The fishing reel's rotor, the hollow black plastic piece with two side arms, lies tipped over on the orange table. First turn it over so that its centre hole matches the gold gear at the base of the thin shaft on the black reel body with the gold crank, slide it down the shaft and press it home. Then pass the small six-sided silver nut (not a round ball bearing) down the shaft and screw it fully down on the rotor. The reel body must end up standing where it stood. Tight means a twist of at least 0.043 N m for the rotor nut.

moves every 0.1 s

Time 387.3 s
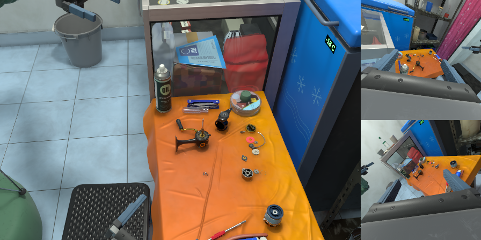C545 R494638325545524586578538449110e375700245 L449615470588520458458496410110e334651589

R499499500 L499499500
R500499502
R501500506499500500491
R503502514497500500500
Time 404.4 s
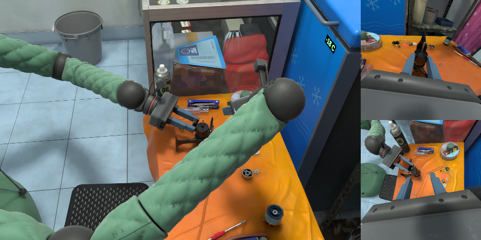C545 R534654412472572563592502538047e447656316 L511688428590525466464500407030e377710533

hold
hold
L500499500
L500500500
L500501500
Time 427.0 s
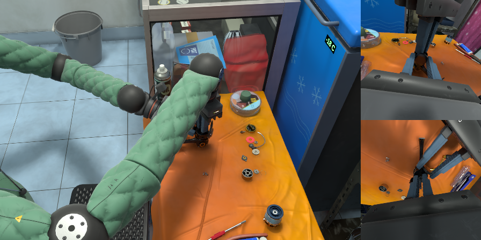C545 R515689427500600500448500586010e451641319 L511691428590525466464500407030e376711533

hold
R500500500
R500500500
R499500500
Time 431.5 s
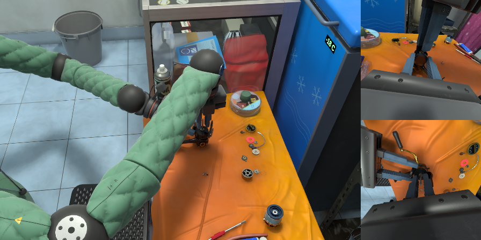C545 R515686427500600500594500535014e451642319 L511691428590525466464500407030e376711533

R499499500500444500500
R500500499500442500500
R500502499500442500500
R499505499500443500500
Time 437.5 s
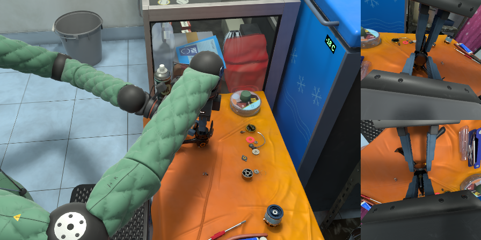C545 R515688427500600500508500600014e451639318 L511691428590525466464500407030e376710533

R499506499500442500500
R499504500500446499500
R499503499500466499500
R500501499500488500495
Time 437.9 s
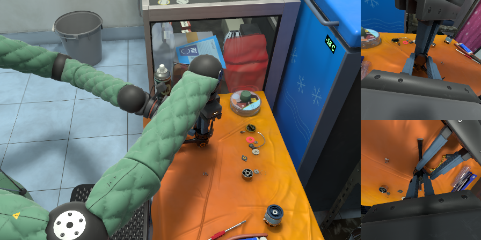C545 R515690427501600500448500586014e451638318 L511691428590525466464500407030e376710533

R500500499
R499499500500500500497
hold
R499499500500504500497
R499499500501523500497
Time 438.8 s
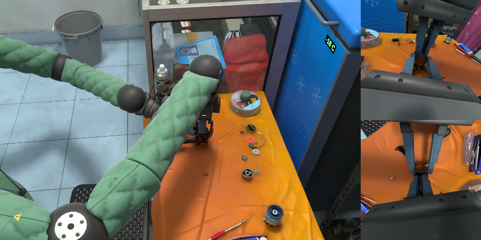C545 R515690427500600500519500598010e451640318 L511691428590525466464500407030e376710533

R499499499501556500497
R499499499501558500497
R499499499500556500497
R499499499500557501497
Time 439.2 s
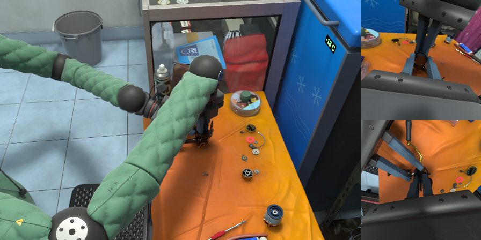C545 R515690427501600500586499552010e450644319 L511691428590525466464500407030e376710533

R499499499501556501500
R499499500500557500500e498515507
R499499500500556500500
R499499500500556500497
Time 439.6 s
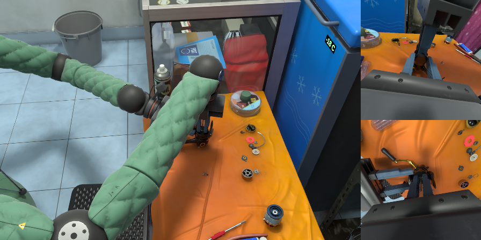C545 R515690427500600500596500471010e450648320 L511691428590525466464500407030e376711533

R499499499500556500500
R499499499500556500500
R499499499501557500500
R499499500500549500500
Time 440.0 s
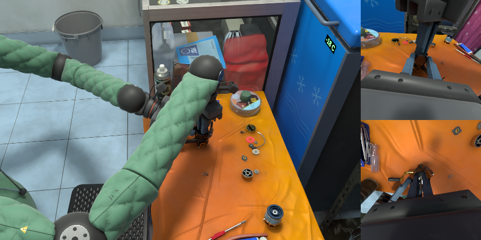C545 R515690427500600500544500410010e449652320 L511691428590525465464500407030e376710533

R499499500500529500500
R499499500500509500500
hold
hold
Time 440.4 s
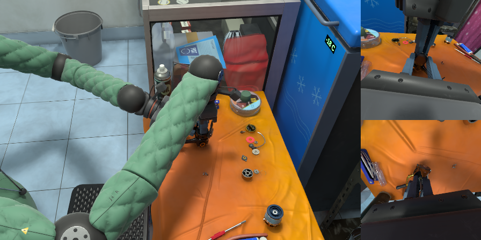C545 R515690427501600500519500402010e449653321 L511691428590525466464500407030e376710533

R499499499501506501492
R499499499501512501500
R499499499500515500500e498509506
R499499499500516500500
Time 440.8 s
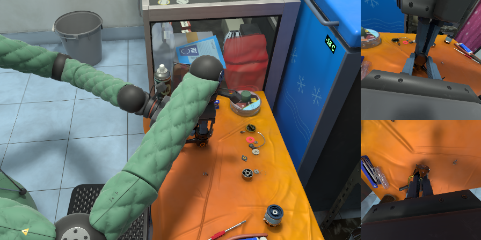C545 R515690427500600500505500400010e448655321 L511691428590525466464500407030e376710533

R499499499500515500500
R499499499500515500500
R499499500500515500500
R499499500500515500500
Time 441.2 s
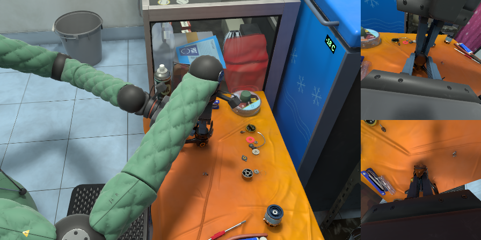C545 R515691427500600500483500401010e448656322 L511691428590525466464500407030e376710533

R499499500500515500500
R499499499500516500500
R499499499500516501500
R499499500500515501500
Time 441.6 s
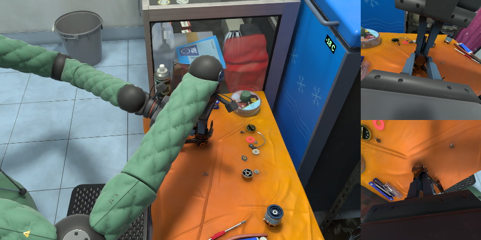C545 R515691427500600500461500408010e447658323 L511691428590525465464500407030e376710533

R499498499500497499500
hold
hold
hold
hold
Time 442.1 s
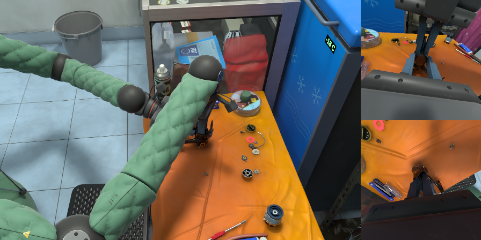C545 R515690427501600500463500407010e448657322 L511691428590525466464500407030e376710533

R499498499500503500500
R499498499500507500500
R499498500500509500500
R499498500500509500500
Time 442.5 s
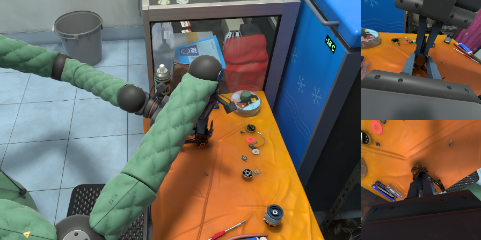C545 R515690427501600500456500410010e447658322 L511691428590525465464500407030e376710533

R499498500500506500500
hold
hold
R499498499501502500500
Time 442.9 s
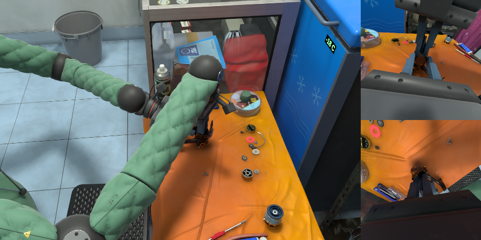C545 R515691427501600500451500413010e447658323 L511691428590525465464500407030e376710533

R499498499501504500500
R499498499500505501500
R499498499500505501500
hold
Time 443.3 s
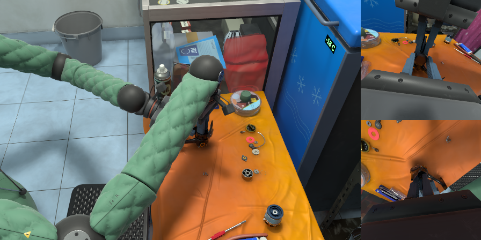C545 R515691427500600500446500416010e447659323 L511691428590525465464500407030e376710533

hold
R500498499500501500510
R500498500500501500505
hold
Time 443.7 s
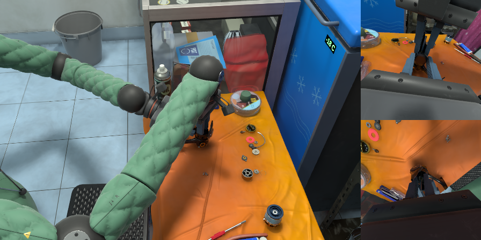C545 R515690427500600500445500416020e447659323 L511691428590525465464500407030e376710533

R499499499
R499499499
hold
hold
R499497499
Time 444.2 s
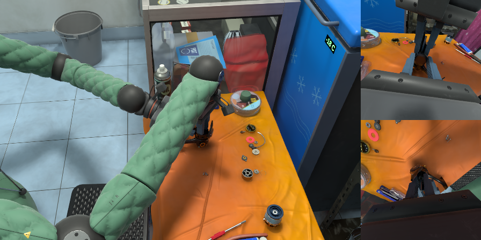C545 R515691427500600500445500417015e447659323 L511691428590525465464500407030e376710533

R499494499 L499499500500500500516
R500489499e503490502
R500484500e505480499
R499476499e506478500
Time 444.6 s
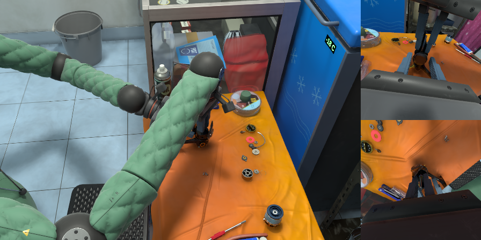C545 R515687427500600500445500417015e448654322 L511691428590525465464500407046e376710533

R498469499500500499500e505478499
R497465498501500496500e504480496 L498497500
R494463497503500493507e501485488 L496497501
R490465494506500487500 L490495502501500501500
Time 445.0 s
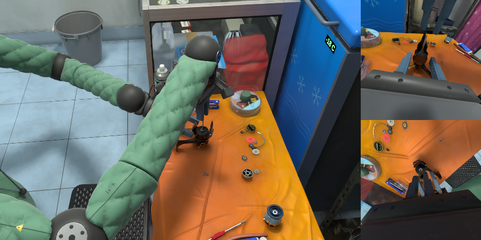C545 R514674426506600502445505417015e450645318 L510691429590525465464500407046e375710534

R486469493509500482513 L484492505501500502500
R483471491510500478500 L477487508502500505500
R482473492510500477505 L473483510503500509500
R483476492510500478500 L471478510505500513500e507473522
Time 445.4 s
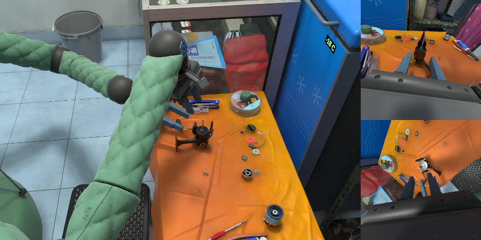C545 R508661423535592515451532419033e446645302 L501686432588533466464500407046e374704541

R486480493508500482500 L470477510506500515500e511470520
R490486495506499488500 L471478510506500515500e513470517
R494492498503499494500 L476481508506500513500e512475512
R497496499 L483486506504500510500
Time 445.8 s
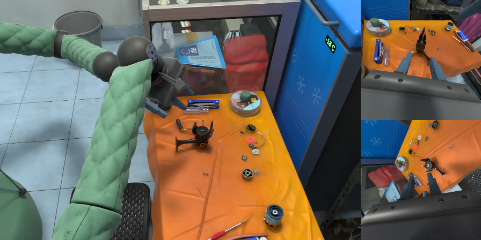C545 R503655421552582523459548422033e443646293 L490678436580552470465501406046e378693549

L491492502502500506500
L496496501
hold
L499498500
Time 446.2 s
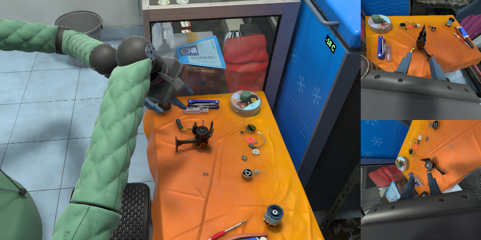C545 R503655421552582523459548422033e443646293 L487676437577557471465500407046e380690550

R499499499
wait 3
R500499499 L500499500
hold
L500499499
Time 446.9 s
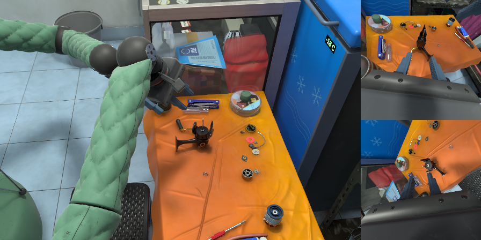C545 R503656421552582523459548422033e443646293 L487676437577557471465500406046e380690550

hold
hold
hold
hold
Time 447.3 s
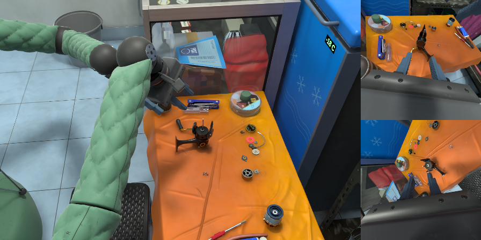C545 R503656421552582523459548422033e443646293 L487676437577557471465500406046e380690550

hold
hold
hold
hold
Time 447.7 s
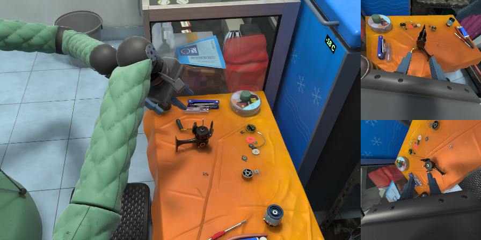C545 R503656421552582523459548422033e443646293 L487676437577557471465500406046e380690550

done
